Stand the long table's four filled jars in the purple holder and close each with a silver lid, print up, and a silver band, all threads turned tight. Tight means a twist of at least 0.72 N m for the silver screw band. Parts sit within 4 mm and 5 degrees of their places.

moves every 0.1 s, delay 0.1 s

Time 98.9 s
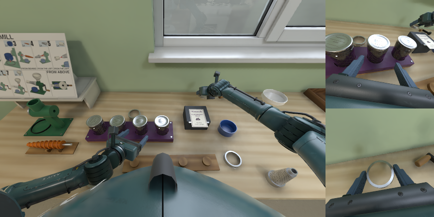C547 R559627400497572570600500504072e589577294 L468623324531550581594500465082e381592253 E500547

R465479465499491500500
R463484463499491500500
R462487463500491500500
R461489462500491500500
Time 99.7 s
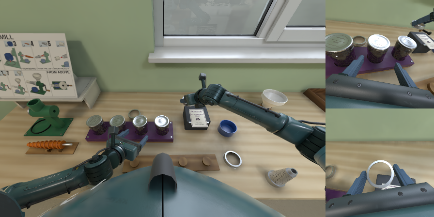C547 R528614369479572566595500530072e599577286 L468623324531550581594500465082e381592253 E500547

R461491462500491501500
R462490462500491500500
R463491461499491500500
R463491463500491500500
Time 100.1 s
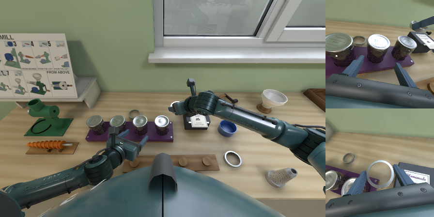C547 R511610352471572563591500542072e596580287 L468623324531550581594500465082e381592253 E500547

R465491465500492500500
R471493471500493500500
R479495479500495500500
R489497488
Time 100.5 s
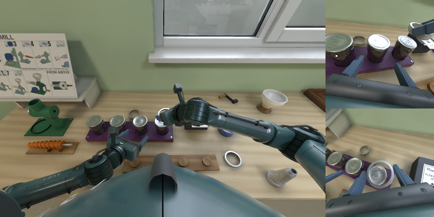C547 R498607339464572560585500552072e590582290 L468623324531550581594500465082e381592253 E500547

hold
hold
hold
hold
R497508503
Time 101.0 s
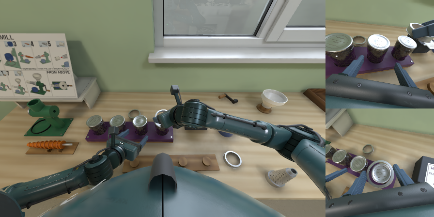C547 R496606337463572559585500553072e588582290 L468623324531550581594500465082e381592253 E500547

R494515506
R494518506
R496517504
R498515502
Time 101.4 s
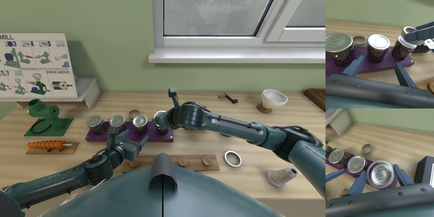C547 R494611339463572559585500553072e587584290 L468623324531550581594500465082e381592253 E500547

R499512501
R500509501
R500509500
R500510500
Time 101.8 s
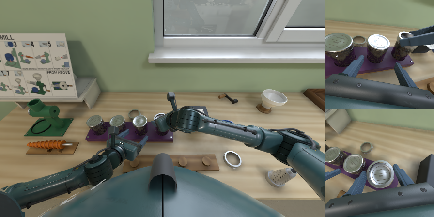C547 R493615340463571560585499553072e586586289 L468623324531550581594500465082e381592253 E500547

hold
hold
R502500498
R504490496e504497501
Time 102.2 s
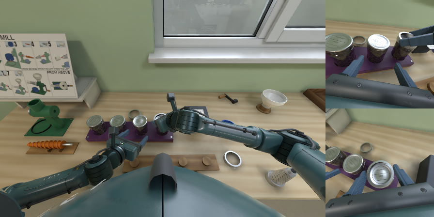C547 R493615340464571561585498553072e586586289 L468623324531550581594500465082e381592253 E500547

R505482495e504495502
R504479495e503493503
R503483497e502494503
R502489498
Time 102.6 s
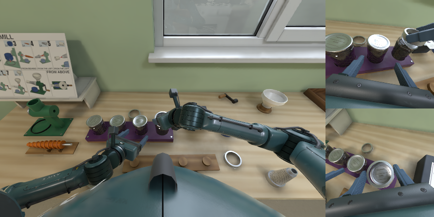C547 R495609337463572559585500553072e588584290 L468623324531550581594500465082e381592253 E500547

R501494499
hold
hold
hold
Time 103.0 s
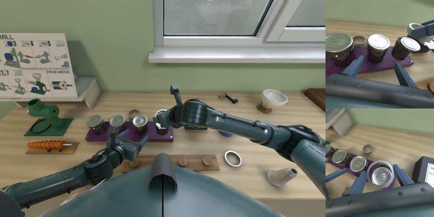C547 R496606337463572559585500553072e588583290 L468623324531550581594500465082e381592253 E500547

R499508499
R499516498
R499518499
R499517499
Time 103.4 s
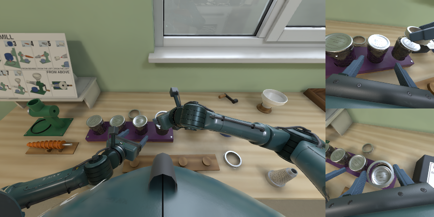C547 R495609337463572559585500553072e588584289 L468623324531550581594500465082e381592253 E500547

R499514500
R500512499
R500509499
R501509499
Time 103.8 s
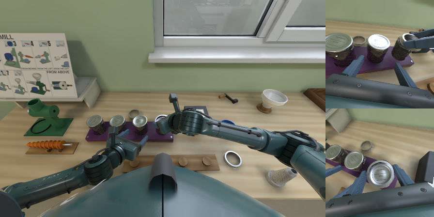C547 R495615336463571560585500553072e588586287 L468623324531550581594500465082e381592253 E500547

R500509500
hold
R500509500497500499500
hold
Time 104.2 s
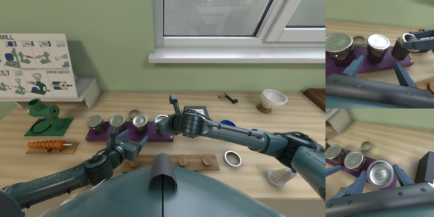C547 R495615337463570561585499553072e588587287 L468623324531550581594500465082e381592253 E500547

hold
R501499500
R501489501
R501481502
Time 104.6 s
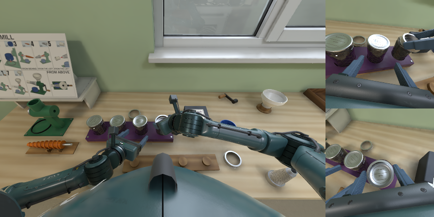C547 R495615336463571559585499553072e588586288 L468623324531550581594500465082e381592253 E500547

R501480500
R501484501
R501489501
R500493500
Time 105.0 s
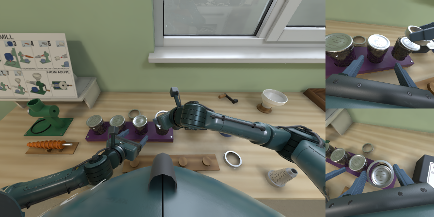C547 R496608337463572559585500553072e588583290 L468623324531550581594500465082e381592253 E500547

hold
R500500500
hold
hold
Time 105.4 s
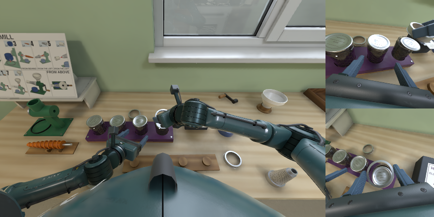C547 R496606337463572559585500553072e588582291 L468623324531550581594500465082e381592253 E500547

hold
R500508500
R499516499
R499519499
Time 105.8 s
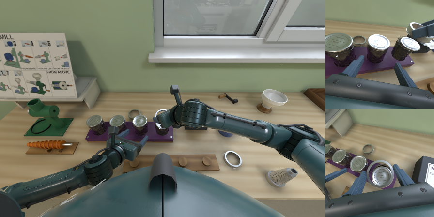C547 R496607337463572559585500553072e588582290 L468623324531550581594500465082e381592253 E500547

R499516499
R500514500
R500512500
R500509500
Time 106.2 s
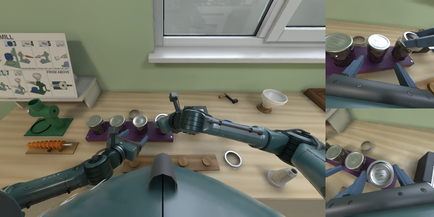C547 R495614336463572559585500553072e589585288 L468623324531550581594500465082e381592253 E500547

R500508499
hold
R500508500
hold
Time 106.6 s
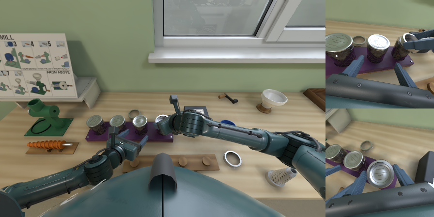C547 R495615337462571560585500553072e589586288 L468623324531550581594500465082e381592253 E500547

hold
R500498500
R500488501e498497504
R500480501
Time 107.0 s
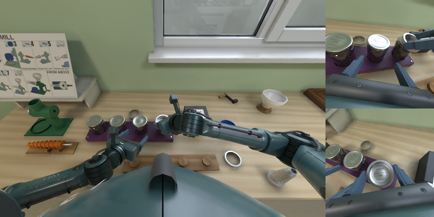C547 R495615336463571559585500553072e589586288 L468623324531550581594500465082e381592253 E500547

R501480500
R501484501
R501489501
R500493500
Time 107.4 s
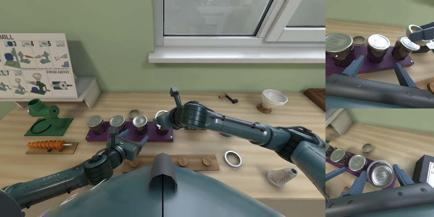C547 R496608337463572559585500553072e588583290 L468623324531550581594500465082e381592253 E500547

hold
hold
hold
R500509501
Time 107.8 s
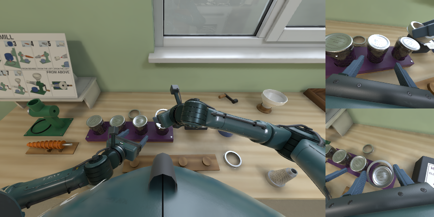C547 R496606337463572559585500553072e588582290 L468623324531550581594500465082e381592253 E500547

R499517501
R499519501
R499517501
R500515500
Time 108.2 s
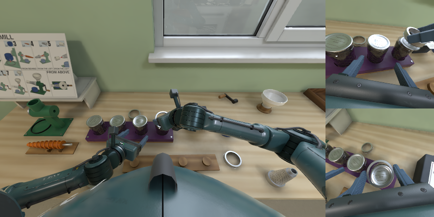C547 R495611337463572559585500553072e588584289 L468623324531550581594500465082e381592253 E500547

R500512500
R501513500
R501512500
R502512499
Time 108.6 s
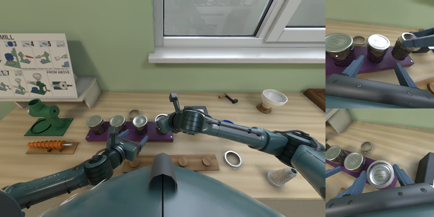C547 R495615338462571559584501554072e589586288 L468623324531550581594500465082e381592253 E500547

hold
hold
hold
hold
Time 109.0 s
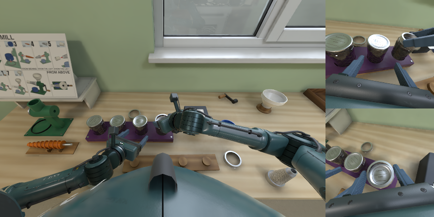C547 R495615338461570560585501553072e589586288 L468623324531550581594500465082e381592253 E500547

hold
hold
R502502498
R502493498
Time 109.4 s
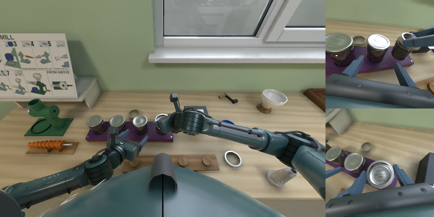C547 R495615338461570560585501553072e589586288 L468623324531550581594500465082e381592253 E500547

R501484499
R500479499
R500482499
R501488499
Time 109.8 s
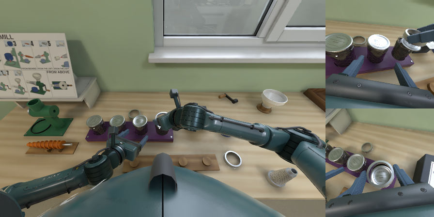C547 R495609337463572559585500553072e588583290 L468623324531550581594500465082e381592253 E500547

R500494500
R500498500
hold
hold
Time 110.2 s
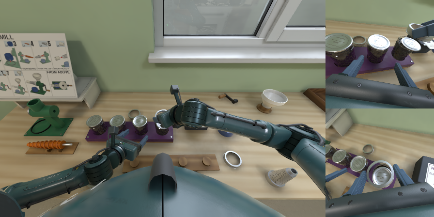C547 R496606337463572559585500553072e588582291 L468623324531550581594500465082e381592253 E500547

R516499500500504500500 L502488500497507501524
R533497501500508500500 L506475500494514503500
R545496501500511500500e530495481 L512471503493517504500
R550495501500512500500e532494477 L518477507493517504500
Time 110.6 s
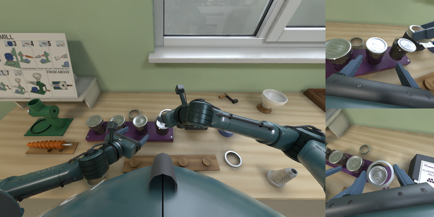C547 R502605337466572561588500548072e593581288 L469618324537554575590500456095e378586257 E500547

R552495501500513500500 L523484512493517504500
R550495501500512500500 L527489515493518505500
R541496501500510500500 L529494515493518505500
R530497501500508499500 L528497515494517505500e520493535
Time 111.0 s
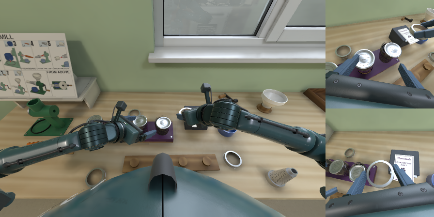C547 R524603337477572566595500532072e607577278 L478610328550564558575501434106e380579272 E500547

R517499500500505499500 L528499516494517506500
R506500500 L527500515495517506500
L525503514496516506500
L520505511497513505500
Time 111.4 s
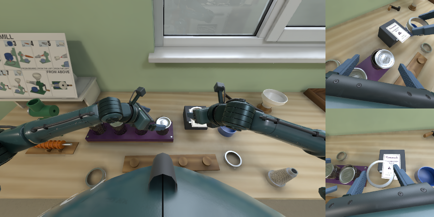C547 R532602337483572567597500524072e611574274 L490609335557573539556500417106e389575287 E500547

L511503506498507503500
L503501502
L500500500
L500500500500500500500
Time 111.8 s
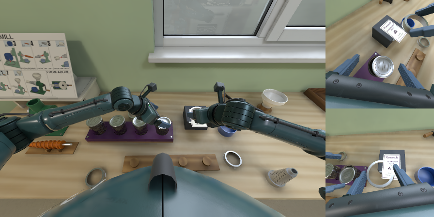C547 R532602337483572567597500524072e611574274 L496611338557577529546500411106e395573293 E500547

hold
L500501500
L501505500500497500500
L502509500500495500500
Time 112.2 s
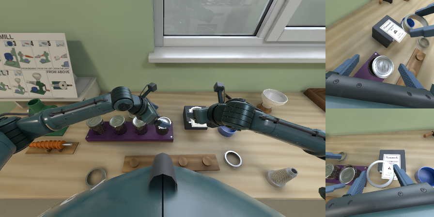C547 R532602337483572567597500524072e611574274 L496611338557577529545500411106e395573294 E500547

L502511500500496500500
L502511500500498500500
L502509500
L501507500
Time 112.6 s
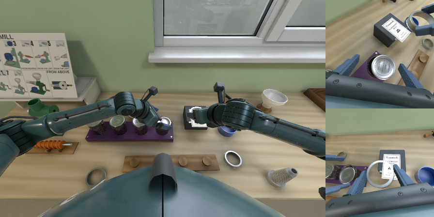C547 R532602337483572567597500524072e611574274 L497615338556577532550500413106e396576293 E500547

hold
hold
hold
L500500500500500500460
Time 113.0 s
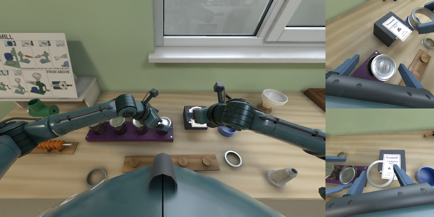C547 R532602337483572567597500524072e611574274 L497617338556577532550500414106e397577293 E500547

hold
hold
hold
hold
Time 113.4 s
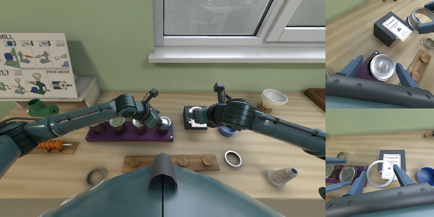C547 R532602337483572567597500524072e611574274 L497617338556577532550500414084e397577293 E500547

hold
hold
hold
L500500500500500500515
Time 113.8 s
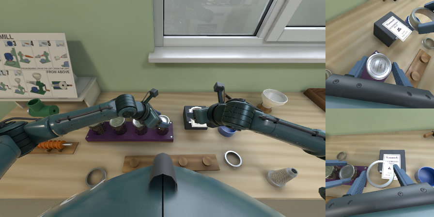C547 R532602337483572567597500524072e611574274 L497617338556577532550500414067e397577293 E500547

hold
hold
hold
hold
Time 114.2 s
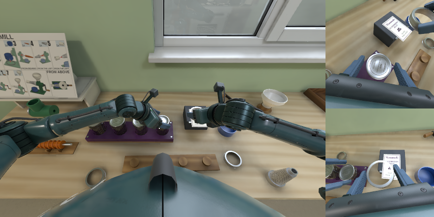C547 R532602337483572567597500524072e611574274 L497617338556577532550500414082e397577293 E500547

hold
hold
hold
L498494499
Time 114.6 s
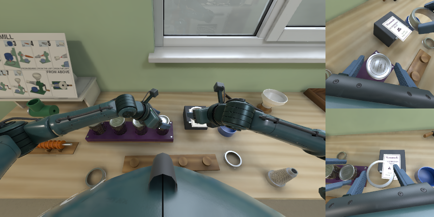C547 R532602337483572567597500524072e611574274 L497617338556577532550500414082e397577293 E500547

R498500500500499500500 L495488497
R487502501500493500500 L494484493501498498500
R475504502500486500500 L494484488502495497500
R468504502500483500500 L496491486504490495500
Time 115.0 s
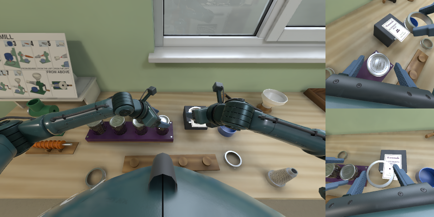C547 R530602337480572567596500528072e610574275 L495613337556576533551500414082e394575292 E500547

R468503502500483501500 L498498485506487493500
R468504501500483501500 L499502484507485491500
R468504501500483500500 L499504484507485491500
R468504501500483500500 L499506485508485492500
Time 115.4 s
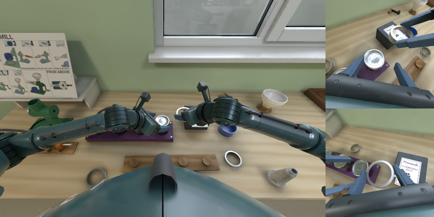C547 R516604338464572559586500552072e606575280 L494610330556567549566500425082e391581285 E500547

R469504501500482500500 L499507487508485493500
R469504501500482500500 L498509489509485493500
R469505501500483500500 L498511491509485494500
R473508500500485500500 L498514494510485495500
